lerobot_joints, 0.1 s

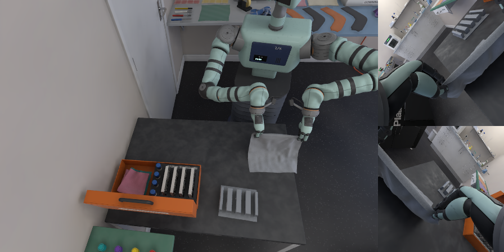R joints 64 20 -44 103 70 -119 92, 507 23 144, 0 0 -100, 96 27 0, 0, tips 13 34 106, 19 42 105, 5 40 107. L joints 95 74 -94 130 74 -83 121, 467 208 140, 1 0 -100, -99 -15 -1, 0, tips 12 -36 103, 17 -47 105, 3 -45 104. Torso joints 243. Base. Camera 1122 -37 1010, -54 -25 -80, -31 95 -8
{"right_j1.pos": 64.2, "right_j2.pos": 19.8, "right_j3.pos": -43.9, "right_j4.pos": 102.8, "right_j5.pos": 69.6, "right_j6.pos": -119.1, "right_j7.pos": 92.0, "right_grip.pos": 0, "right_thumb_x.pos": 13.2, "right_thumb_y.pos": 33.6, "right_thumb_z.pos": 105.8, "right_index_x.pos": 19.3, "right_index_y.pos": 41.8, "right_index_z.pos": 105.4, "right_middle_x.pos": 4.6, "right_middle_y.pos": 40.2, "right_middle_z.pos": 106.6, "left_j1.pos": 95.4, "left_j2.pos": 74.3, "left_j3.pos": -94.5, "left_j4.pos": 130.4, "left_j5.pos": 73.6, "left_j6.pos": -82.6, "left_j7.pos": 121.3, "left_grip.pos": 0, "left_thumb_x.pos": 12.3, "left_thumb_y.pos": -36.3, "left_thumb_z.pos": 102.8, "left_index_x.pos": 16.9, "left_index_y.pos": -46.8, "left_index_z.pos": 105.1, "left_middle_x.pos": 3.0, "left_middle_y.pos": -45.0, "left_middle_z.pos": 104.4, "t1.pos": 242.9, "forward.pos": 0.0, "left.pos": 0.0, "turn_left.pos": 0.0}

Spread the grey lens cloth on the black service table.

{"right_j1.pos": 61.2, "right_j2.pos": 20.3, "right_j3.pos": -45.5, "right_j4.pos": 105.6, "right_j5.pos": 67.6, "right_j6.pos": -118.6, "right_j7.pos": 93.0, "right_grip.pos": 0, "right_thumb_x.pos": 14.9, "right_thumb_y.pos": 59.6, "right_thumb_z.pos": 94.8, "right_index_x.pos": 15.7, "right_index_y.pos": 27.1, "right_index_z.pos": 98.8, "right_middle_x.pos": 4.4, "right_middle_y.pos": 31.1, "right_middle_z.pos": 101.8, "left_j1.pos": 92.4, "left_j2.pos": 73.3, "left_j3.pos": -95.4, "left_j4.pos": 132.5, "left_j5.pos": 69.8, "left_j6.pos": -83.9, "left_j7.pos": 125.3, "left_grip.pos": 0, "left_thumb_x.pos": 14.7, "left_thumb_y.pos": -51.0, "left_thumb_z.pos": 96.3, "left_index_x.pos": 16.5, "left_index_y.pos": -33.7, "left_index_z.pos": 99.2, "left_middle_x.pos": 3.9, "left_middle_y.pos": -40.5, "left_middle_z.pos": 102.5, "t1.pos": 244.9, "forward.pos": 0.0, "left.pos": 0.1, "turn_left.pos": 0.0}
